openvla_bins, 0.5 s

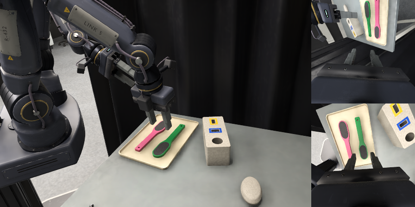R 13 54 694, 21 78 59, 79 23 -57, 44. L -78 -83 816, 82 57 -6, -26 46 85, 44. Camera 476, -11 -88 -47

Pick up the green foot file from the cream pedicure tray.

162 109 179 165 125 92 103 135 117 116 103 128 115 101
